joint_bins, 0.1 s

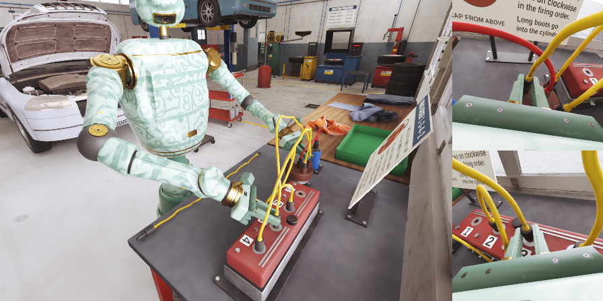R joints 65 38 -91 77 16 -15 68, 641 -164 149, 76 43 -48, 50 -86 2, 20. L joints 26 39 -41 94 16 -35 51, 590 234 147, 87 -22 -44, -24 -97 0, 15. Torso joints 415. Base. Camera 819 -580 588, -57 68 -46, 78 63 -2

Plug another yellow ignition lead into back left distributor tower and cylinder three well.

126 127 129 125 126 130 127 0 128 127 128 127 127 129 128 1 128 128 128 128
